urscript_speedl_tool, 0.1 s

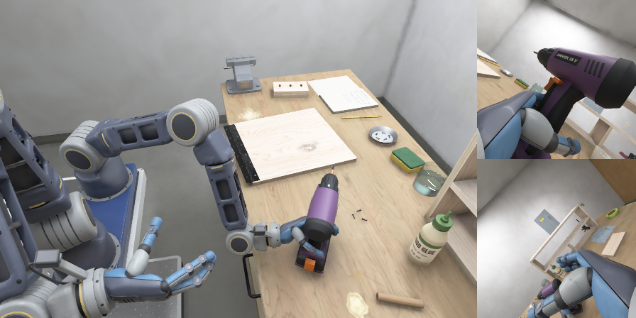R -101 391 248, 54 -11 83, 83 17 -52, 81, tips 13 -10 103, 18 89 104, 3 90 105, -11 90 102. L 185 647 401, 76 -5 -64, -63 16 -76, 61, tips 13 -2 105, 18 -75 105, 3 -77 105, -10 -77 102. Camera 759, -3 68 73, 100 4 0

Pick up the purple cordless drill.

speedl(in_tool([0.000, 0.000, 0.000, 0.00, 0.00, 0.00]), a=5) # right
rq_move(0) # right
set_thumb([0.000, 0.000, 0.000]) # right
set_index([0.000, 0.000, 0.000]) # right
set_middle([0.000, 0.000, 0.000]) # right
set_ring([0.000, 0.000, 0.000]) # right
speedl(in_tool([0.000, 0.000, 0.000, 0.00, 0.00, 0.00]), a=5) # left
rq_move(86) # left
set_thumb([0.000, -0.013, 0.001]) # left
set_index([0.000, 0.029, 0.000]) # left
set_middle([0.000, 0.016, 0.000]) # left
set_ring([0.000, 0.016, 0.000]) # left
